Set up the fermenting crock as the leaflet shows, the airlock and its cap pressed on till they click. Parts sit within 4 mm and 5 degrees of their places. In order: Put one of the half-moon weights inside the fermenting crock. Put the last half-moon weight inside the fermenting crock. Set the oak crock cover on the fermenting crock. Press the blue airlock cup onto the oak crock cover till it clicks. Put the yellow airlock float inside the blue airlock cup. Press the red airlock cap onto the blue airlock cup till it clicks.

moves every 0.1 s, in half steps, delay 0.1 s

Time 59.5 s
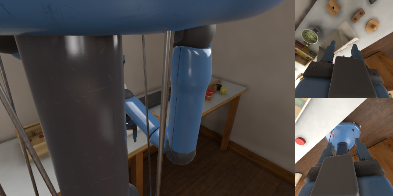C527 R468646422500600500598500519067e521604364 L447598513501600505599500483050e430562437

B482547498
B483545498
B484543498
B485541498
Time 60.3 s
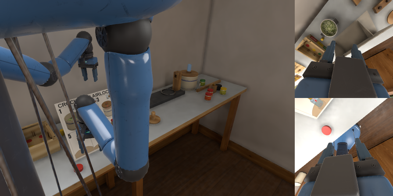C527 R434646408500600500598500518067e485604349 L414598500501600505598499482050e395562423

B490525499
B491522499
B493519499
B495515499
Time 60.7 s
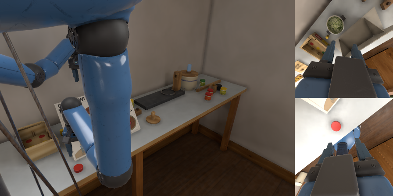C527 R425646404500600500598500518067e475604345 L405598496501600505598500481050e386562419

B496512499
B497508500
hold
hold
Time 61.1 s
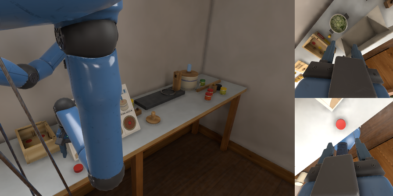C527 R422646403500600500598500518067e472604343 L402598495502600505598499481050e382562418

hold
hold
hold
hold
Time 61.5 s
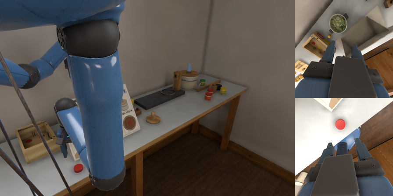C527 R422646404500600500598500518067e472604343 L403598495501600505598500481050e382562418

R497504500 L495504497
R494524508 L486526491500502500500
R492548518 L475554484499504501500
R490566525 L464574478499506501500
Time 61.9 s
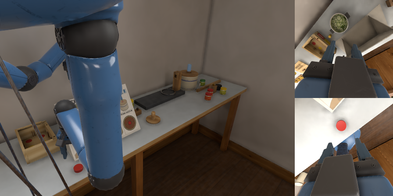C527 R421654406500600500598500518067e471604344 L399606493501600504598500479050e380566416

R487574528 L456584475497508500500
R487564525 L455588473497508500500
R491548516 L455588473499506501500
R494526508 L456588472499506501500
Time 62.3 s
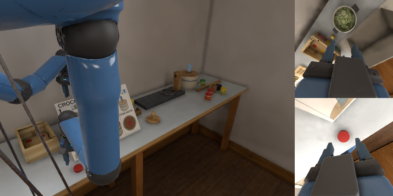C527 R418667411500600499598500518067e468604348 L389626487501600502596500474050e375576408

L459588472499508501500
L458586473499508501500
R501498499 L456586472500506500500
L455588473500506500500
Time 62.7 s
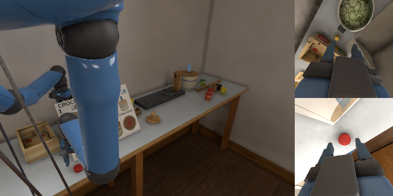C527 R418667411500600500598500518067e468604348 L380646480501600501595500468050e370583401

L458584473499506501500
R500500500 L464570478499506501500
L473554484
L485530492500502500500
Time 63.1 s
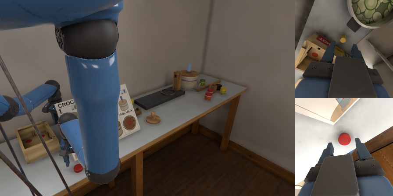C527 R418667411500600500598500518067e468604348 L372661476500600500594500465050e366586398

hold
hold
hold
hold
hold
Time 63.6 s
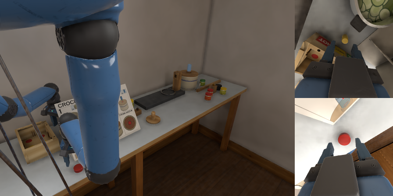C527 R418667411500600500598500518067e468604348 L372661476500600500594500465050e366586398

L501498499
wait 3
R500516500 L503516500
R501534501 L507532502
R503538500 L506538500
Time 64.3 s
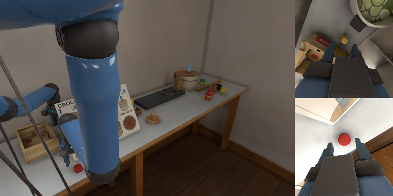C527 R418670411500600500598500518067e468604349 L373663476500600500594500465050e367585399

R503532500 L501534501
R501518499 L500520500
R500504500
L500500500500500500500
